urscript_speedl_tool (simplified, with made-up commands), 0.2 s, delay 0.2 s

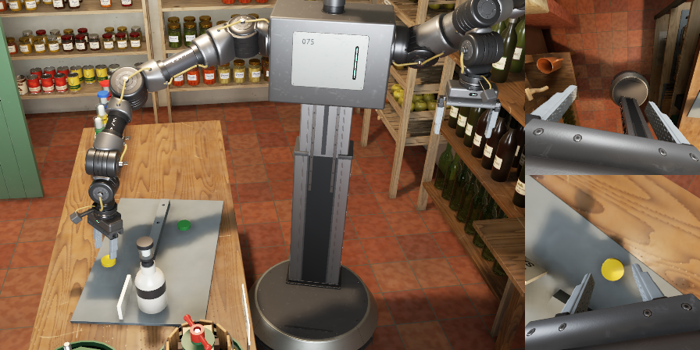R -455 1125 1291, -10 99 -11, -74 0 67, 61. L 493 684 1230, 0 100 0, -99 0 15, 110. Base. Camera 1187, 0 55 83, 100 -1 0

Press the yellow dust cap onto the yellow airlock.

right: speedl(in_tool([-0.025, -0.008, 0.113, 0.00, 0.00, 0.00]), a=5)
right: rq_move(112)
left: speedl(in_tool([0.000, 0.000, 0.000, 0.00, 0.00, 0.00]), a=5)
left: rq_move(0)
set_base([0.000, 0.000, 0.00])
